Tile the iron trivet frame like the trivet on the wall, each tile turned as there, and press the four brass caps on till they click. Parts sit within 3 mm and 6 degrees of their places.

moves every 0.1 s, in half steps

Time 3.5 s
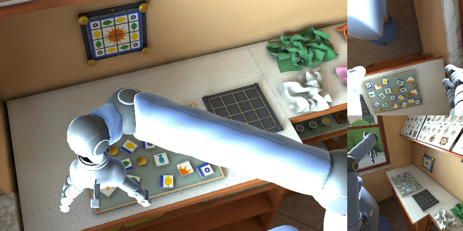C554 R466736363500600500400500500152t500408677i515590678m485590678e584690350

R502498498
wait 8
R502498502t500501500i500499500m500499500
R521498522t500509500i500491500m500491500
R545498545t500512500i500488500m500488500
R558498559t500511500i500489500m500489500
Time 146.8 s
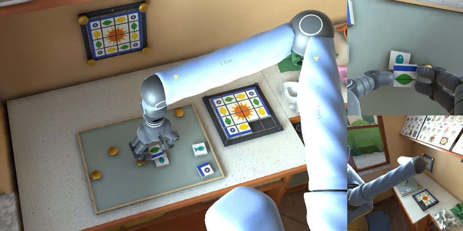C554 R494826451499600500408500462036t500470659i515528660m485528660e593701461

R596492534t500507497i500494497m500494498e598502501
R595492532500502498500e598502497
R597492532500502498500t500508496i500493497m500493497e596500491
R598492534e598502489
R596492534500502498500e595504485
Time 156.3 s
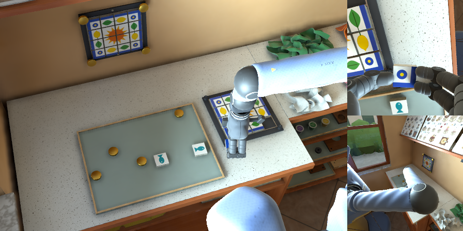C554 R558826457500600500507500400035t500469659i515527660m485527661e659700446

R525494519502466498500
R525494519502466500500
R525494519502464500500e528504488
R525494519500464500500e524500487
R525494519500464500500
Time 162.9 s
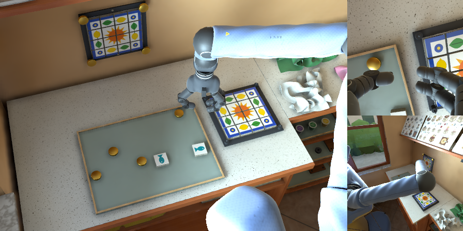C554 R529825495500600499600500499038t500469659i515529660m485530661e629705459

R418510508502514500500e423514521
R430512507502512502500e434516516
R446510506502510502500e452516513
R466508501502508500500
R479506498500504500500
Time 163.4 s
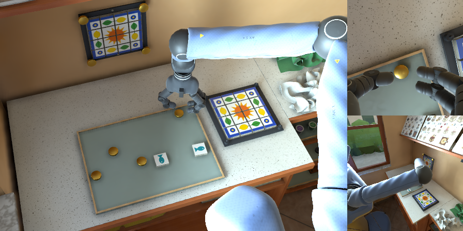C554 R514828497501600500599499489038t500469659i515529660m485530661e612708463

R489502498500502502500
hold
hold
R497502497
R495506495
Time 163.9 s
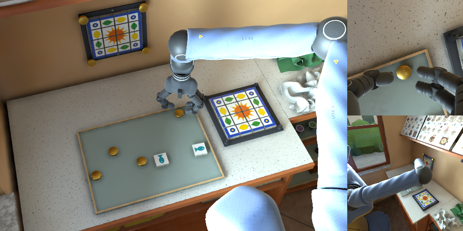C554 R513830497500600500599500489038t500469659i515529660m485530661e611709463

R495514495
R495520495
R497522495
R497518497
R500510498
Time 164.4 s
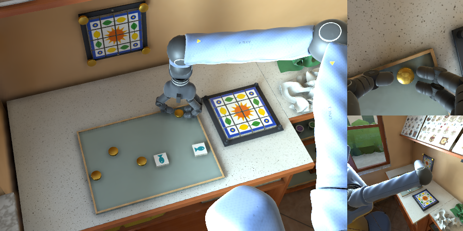C554 R512835497500600500599500489038t500469659i515529660m485530661e610712465

R500504498
hold
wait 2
Rt500505500i500495500m500494500
hold
Rt500505500i500495500
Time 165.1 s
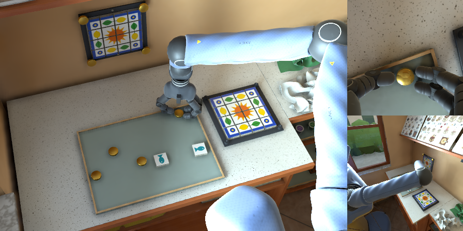C554 R512836497500600500599500489032t500472659i515526660m485526661e610712465

Rt500503500i500495500m500494500
Rt500502500i500495500m500494500
Rt500502500i500495500
Rt500503500i500495500m500494500
Rt500499500i500495500m500499499
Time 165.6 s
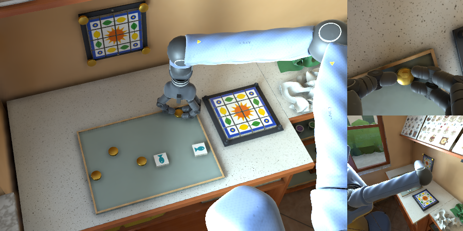C554 R512836497500600500599500489023t500475659i515519660m485521661e610712465

Rt500499499i500495500
Rt500502498i500498499m500497498
Rt500507497i500497498m500495498
Rt500508497i500497497m500494497
R500490498
R500478498i500495497m500493497
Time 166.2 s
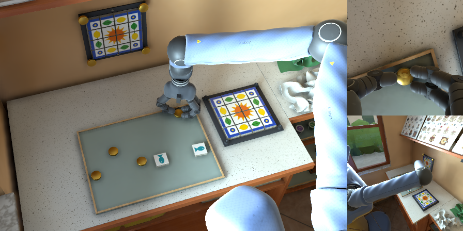C554 R512835497500600500599500489022t500475659i515518660m485520661e610712465

R507468503500504500500
R519464510500512500500
R536466523500518500500t500508497m500492497
R553472536500520500500t500509496i500494497
R562480542500522498500m500491496e540498493
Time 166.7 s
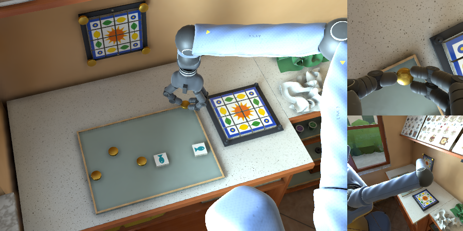C554 R520827502499600500597501477022t500475659i515518660m485520661e618709463

R565490543500524498500t500510496i500493497m500490496e538502494
R558496541500524500500i500493496e536508496
R553502536502522500500
R542506526502520498500
R531506518500516498500
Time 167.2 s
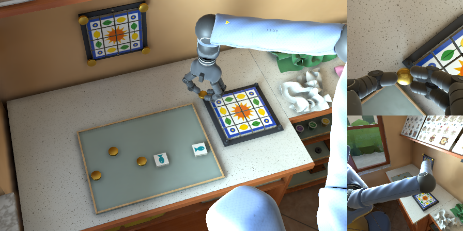C554 R536827513500600500590500456021t500475660i515518661m485520661e627711461

R517504511500510500500
R507502505502506500500
hold
R500496498
hold
hold
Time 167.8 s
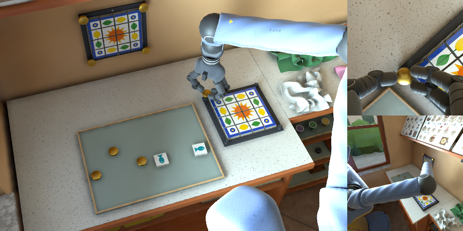C554 R538828515500600500587500451021t500475660i515518661m485520661e629712461

R499502496
R497508497
R497508497
R498504498
R500504498
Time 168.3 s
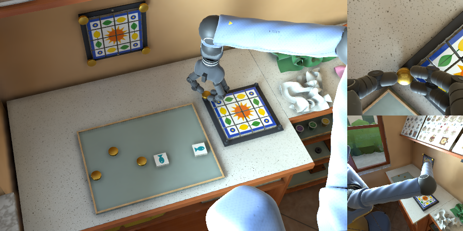C554 R538831515500600500587500451021t500475660i515518661m485520661e629713462

R499506496
R499508496
R500508498
R500510498
R500512498
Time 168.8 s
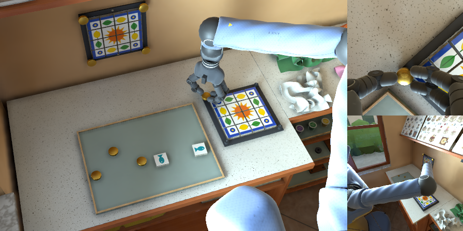C554 R538833515500600500587500451021t500475659i515518660m485521661e629714462

R500514498
R500514498
hold
hold
R499506496
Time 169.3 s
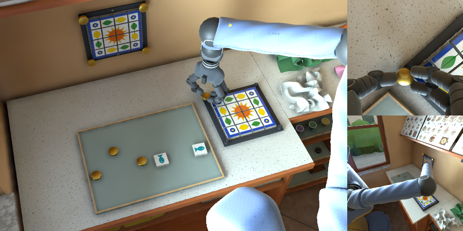C554 R538833515500600500587500451022t500475659i515518660m485521661e629715462

R499498496
R499494496
R499490496
hold
hold
R499494496t500507496i500494497m500493496
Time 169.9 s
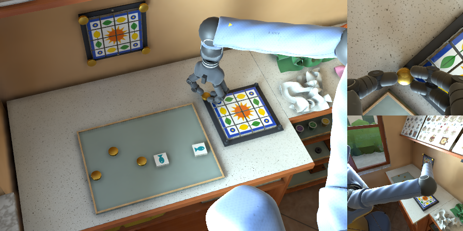C554 R538833515500600500587500451021t500475660i515518660m485520662e629714462

Rt500503499i500498499m500498499
R499486496t500499500i500501500m500501500
R496476493t500498500i500503500m500503500
R486468481500506500500t500496500i500504500m500504500
R471464463500510500500t500492499i500510499m500509499
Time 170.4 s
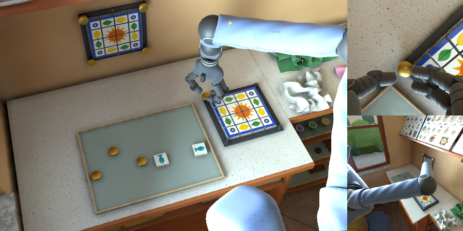C554 R537829513500600500586500450025t500474660i515520660m485523662e629712462

R453470443500512500500t500495499i500509500e471468496
R437476426500514500500e456454493
R431482417500514500500m500502499e459476499
R431492417498514500500e460496505
R433496416498516500500i500501500
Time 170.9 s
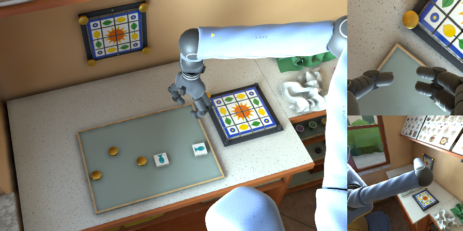C554 R519823492500600501578501438038t500468659i515529660m485529660e620704461

R430494415498516500500
R430494415498514500500
R431494417500514500500
R431498417500514500500e439496503
R431502417498514500500e428472491
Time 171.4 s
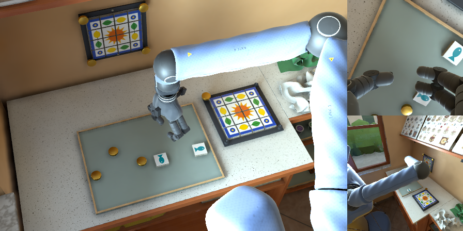C554 R499823469500600501568500427038t500468659i515529660m485529660e605704462

R431506417498516500500e428478491
R433508418498516500500e432502498
R441516427498514500500e442516505
R449516437500514502500
R463514453500512502500
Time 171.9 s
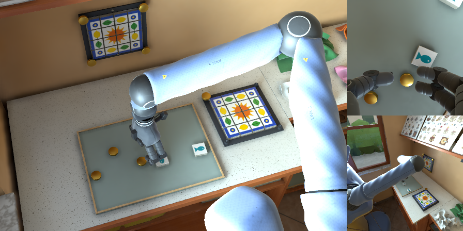C554 R483827449500600501557501418038t500468659i515530660m485529660e585702461

R474510467498508500500
R484506481498504500500
R492504492
hold
hold
hold
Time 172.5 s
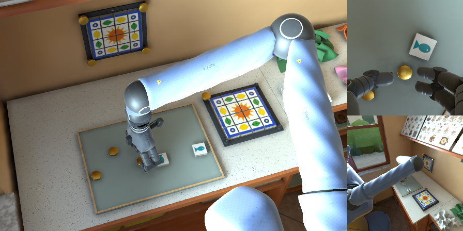C554 R480829446500600500554500416038t500468659i515530660m485529660e581704461

R495514495
R493528495
R495528497
R497520497
R499510496
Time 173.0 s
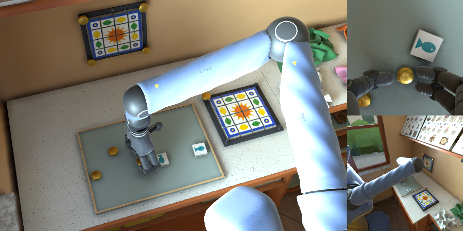C554 R480835446500600500555500416038t500468659i515530660m485529660e579708462

R499504496
R500500498
hold
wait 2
Rt500506500i500495500m500495500
hold
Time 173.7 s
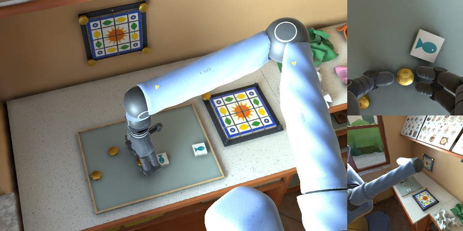C554 R480836446500600500555500416037t500469659i515529660m485529660e579709463

Ri500495500m500495500
R499498496500502500500t500503500i500495500m500495500
Ri500495500m500495500
Rt500497500i500495500m500495500
Ri500495500m500495500
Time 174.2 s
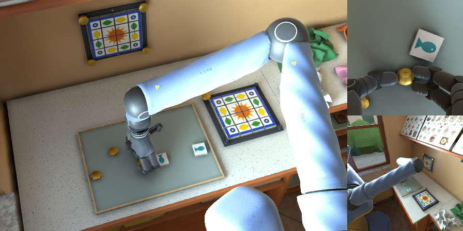C554 R480836445500600500554500416024t500475659i515521660m485521660e579709463

Ri500495500m500495500
Ri500495500m500501500
Ri500495500m500502500
Rt500504499i500499499m500499499
Rt500507498i500497498m500495499
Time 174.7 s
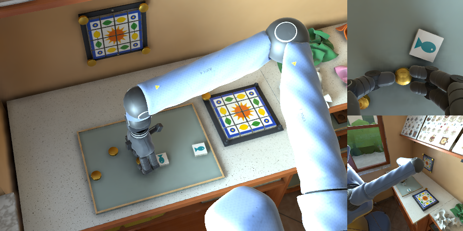C554 R480836445500600500554500416024t500471659i515516661m485520660e579709463

Rt500510497i500495497m500493498
Rt500509497i500493496m500493498
R500492498t500508497m500494497
R500480500t500509496m500493497
R508470507502498500500t500507497i500494497m500494498e515478495
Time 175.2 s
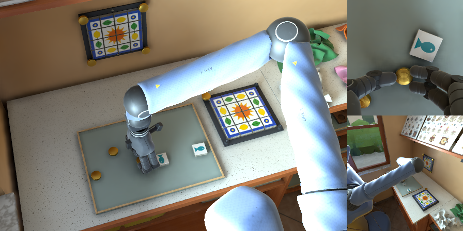C554 R480834446500600500554500416022t500473659i515517661m485518660e580708462

R524466515502494500500e532474495
R546470531500492500500m500494497e553482499
R567476553500492500500t500509496i500493496m500493496e576488502
R579482563500490500500i500492496e586492502
R582490564500490498500t500510496m500492496e584496500
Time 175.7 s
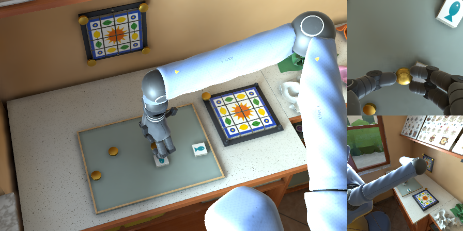C554 R494827457499600500560501420022t500473659i515517661m485518660e597702462

R582492564500490498500e582500499
R582492564500490498500e583500496
R581490562500490500500e578500493
R583492562502490500500e574500490
R582492564502490498500e569500489
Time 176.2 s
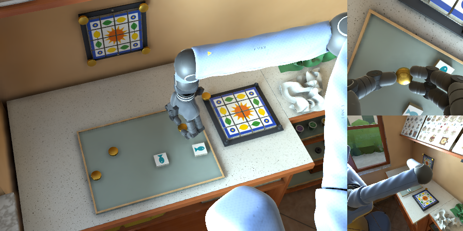C554 R518826475499600500568500427022t500473660i515517661m485518660e620702459

R582492564502492498500e565500488
R582492564502492500500
R581490562502490500500
R583490562500490498500
R582490564500490498500e548500485
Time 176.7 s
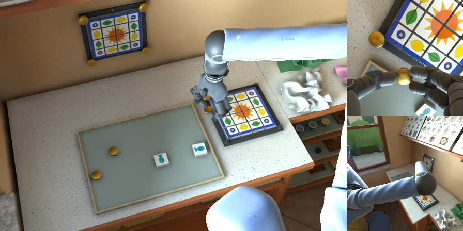C554 R541824494499600499574500433022t500473660i515517661m485518660e638702455

R582492564502490500500e546498484
R581492562502490500500
R583492562502490498500
R583496562502490498500
R581502562502490500500
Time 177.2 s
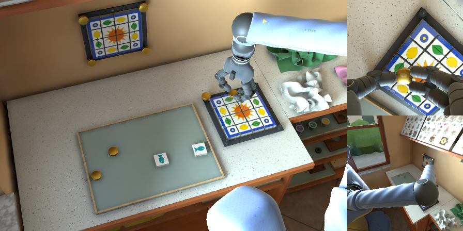C554 R565823512500600499581500441022t500473660i515517661m485518660e650703451

R581508562502490500500e523512495
R574510559502490498500e514508497
R564512551502490498500e509514502
R551512538502492498500e511522504
R537510527502494500500e516536507
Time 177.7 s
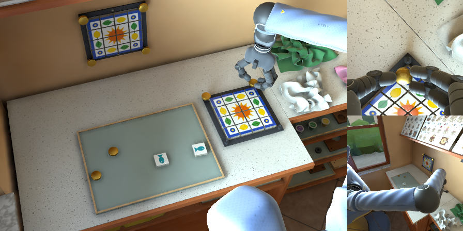C554 R583827527500600499586500448022t500473660i515517661m485518660e655706450

R522506516502496500500e514536507
R510504506
R502500502
hold
hold
